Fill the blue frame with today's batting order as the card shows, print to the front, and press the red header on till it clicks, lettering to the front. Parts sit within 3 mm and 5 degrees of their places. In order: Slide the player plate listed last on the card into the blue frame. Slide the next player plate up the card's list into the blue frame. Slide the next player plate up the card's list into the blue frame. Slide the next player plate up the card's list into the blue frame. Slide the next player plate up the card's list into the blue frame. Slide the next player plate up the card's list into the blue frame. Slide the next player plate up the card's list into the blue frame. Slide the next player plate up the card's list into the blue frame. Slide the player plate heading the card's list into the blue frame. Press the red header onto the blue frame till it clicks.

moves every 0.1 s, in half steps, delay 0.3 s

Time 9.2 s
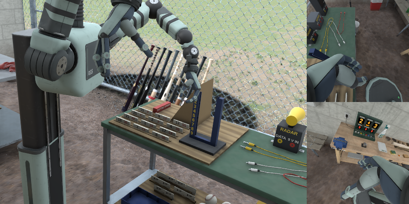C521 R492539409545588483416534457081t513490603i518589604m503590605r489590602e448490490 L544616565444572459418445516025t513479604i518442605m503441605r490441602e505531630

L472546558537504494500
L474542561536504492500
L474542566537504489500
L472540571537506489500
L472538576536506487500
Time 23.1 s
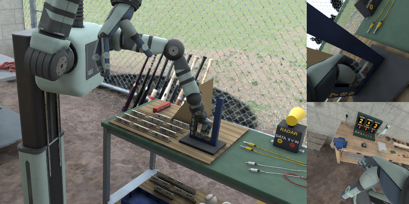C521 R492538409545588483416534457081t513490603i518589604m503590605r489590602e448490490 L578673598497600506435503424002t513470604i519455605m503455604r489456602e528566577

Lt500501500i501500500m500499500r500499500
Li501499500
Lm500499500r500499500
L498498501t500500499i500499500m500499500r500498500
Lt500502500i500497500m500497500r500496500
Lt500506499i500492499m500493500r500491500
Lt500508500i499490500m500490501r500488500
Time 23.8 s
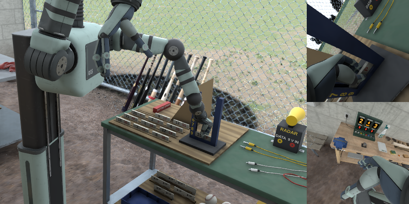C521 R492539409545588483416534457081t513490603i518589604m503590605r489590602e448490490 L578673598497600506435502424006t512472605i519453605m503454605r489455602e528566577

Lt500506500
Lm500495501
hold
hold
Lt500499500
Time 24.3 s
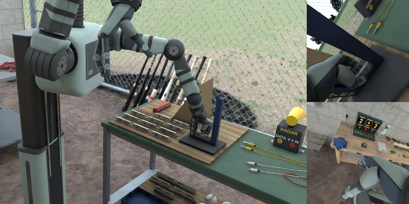C521 R492539409545588483416534457081t513490603i518589604m503590605r489590602e448490490 L578673598497600506435502424023t512479604i518444605m503444605r489443602e528566577

L498496501t500499500
L498494501
L497488499
L497472499
L492454493
L471456467
L447468439
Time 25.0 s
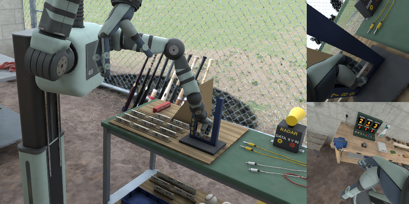C521 R492539409545588483416534457081t513490603i518589604m503590605r489590602e448490490 L578672598497600506435503424024t512479604i518442605m503443606r489441602e528565577

L423486437498500501500
L411496454495500503500
L405506496490500502500
L406508540487500502500
L412508571486502502500
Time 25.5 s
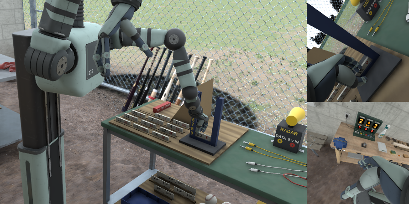C521 R492539409545588483416534457081t513490603i518589604m503590605r489590602e448490490 L569664588497600505435502424024t512479604i518442605m503443606r489441602e528554573

L419506581484506503500
L424504587484508503500
L429502587486508502500
L431498588487508502500
L429496589491506500500
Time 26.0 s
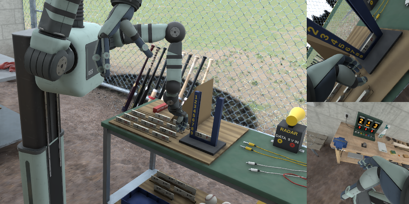C521 R492539409545588483416534457081t513490603i518589604m503590605r489590602e448490490 L546666597495600495433492426024t512479604i518442605m503443606r489441602e528549586

L427494588494504501500
L427492584497504499500
L425492580501500497500
L422494577505496497500
L418496574509492496500
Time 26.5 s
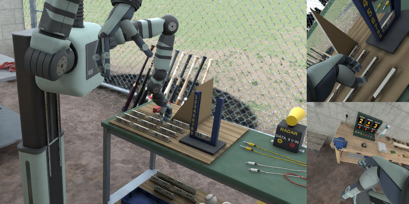C521 R492538409545588483416534457081t513490603i518589604m503590605r489590602e448490490 L527666620493599485429484431024t512479604i518442605m503443606r489441602e521546613

L416498571513490494500
L412504566515486495500
L409510561513484496500
L409516556511486495500
L415522554509488496500
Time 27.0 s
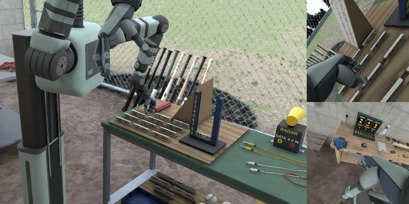C521 R492538409545588483416534457081t513490603i518589604m503590605r489590602e448490489 L506665640496599490432490428024t512479604i518442605m503443606r489441602e512550630

L438532538e433546554
L469538519
L490526507502500499500
hold
hold
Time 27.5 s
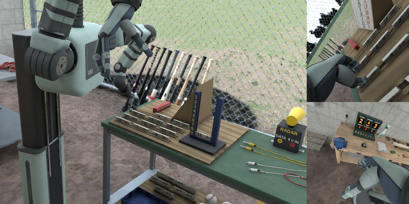C521 R492538409545588483416534457081t513490603i518589604m503590605r489590602e449490489 L485670654499600499440499420024t512479604i518442605m503443606r489441602e498564644

hold
hold
hold
L496498497
hold
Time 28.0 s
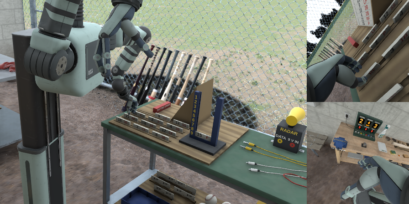C521 R493539409545588483416534457081t513490603i518589604m503590605r489590602e449490489 L484674655499600500440500420024t512479604i518442605m503443606r489441602e493566647

hold
hold
L497512499499500498500t500497500i500503500m500504499r500503500
L497526499t500495500i500504500m500506499r500504500
L496532500i500504500m500506500r500504500
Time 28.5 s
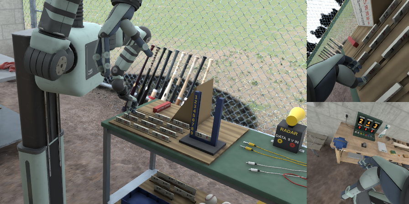C521 R492538409545588482416534457081t513490603i518589604m503590605r489590602e449490489 L484674655499600500440500420024t512479604i518442605m503443606r489441602e493566647

L497530499t500496500i500504500m500505500r500504500
L497520499t500496500i500504500m500505500r500504500
L499510498t500496500i500504500m500505500r500504500
Lt500496500i500505500m500505500r500505500
Lt500496500i500505500m500503500r500505500e496500502
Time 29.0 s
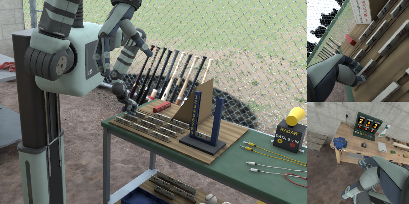C521 R492538409545588482416534457081t513490603i518589604m503590605r489590602e449490489 L484680655500600500440500420014t513475604i518447605m503449605r489446602e487569650

Lt500501500i500505500m500500499r500505500
Lr501505500
L497496499t501495499i499502499m500503499r501506500
L497490499t501489497i499503498m500504499r500501500
L498472496t501485496i499505498m500505499r500501499e515480495
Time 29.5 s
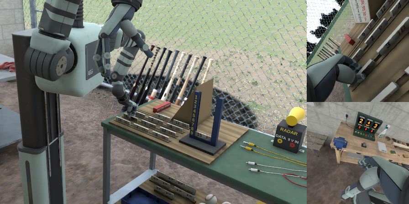C521 R492539409545588483416534457081t513490603i518589604m503590605r489590602e449490489 L484681655500600500440500420006t512471605i518453606m503453606r489453602e486570651

L500454496r500503499e548472479
L522442494501500497500t501489496r500502499e574464460
L555436489503500496500i500508497m501505498e583442447
L583434485505502496500r501502499e575422444
L595438481504502494500t499490497r501501500e557412444
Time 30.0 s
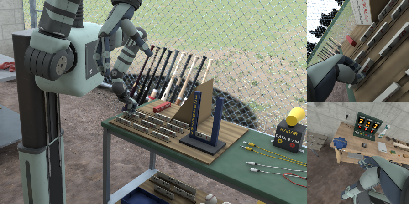C521 R492538409545588482416534457081t513490603i518589604m503590605r489590602e449490489 L484676655500600500440500420004t513469604i517452606m503454606r489455602e490567649

L597444480504500494500
L597444480506498495500
L595440481509498496500
L594438479508498498500
L593434476509496500500
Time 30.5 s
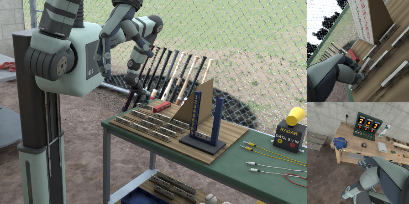C521 R493539409545588482416534457081t513490603i518589604m503590605r489590602e449490489 L505661651504600502439504421004t513470604i518453605m503454606r490456602e507548635

L589430473510496502500
L583426469511496504500
L576422464509494505500
L569418458506494508500
L561414451504496509500
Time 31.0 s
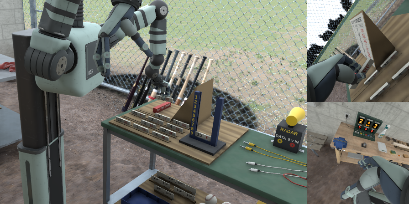C521 R492538409545588482416534457081t513490603i518589604m503590605r489590602e449490489 L531644646506599509441511420004t513470605i518453605m503454606r490456603e511530622

L549414441500500509500e478442449
L538416431496502506500e469444457
L532422423494506505500e469450462
L529434413490508502500
L538454407487512500500
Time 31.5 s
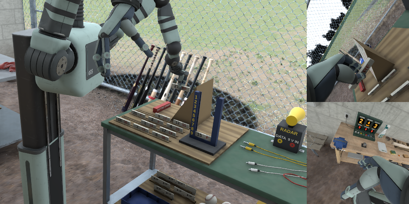C521 R492539409545588482416534457081t513490603i518589604m503590605r489590602e448490490 L548623634499599513444510418004t513470605i518453605m503454606r490456603e509515605

L550482405486512498500
L567502413488512494500
L579514425491510495500
L578516441
L562512457497504499500
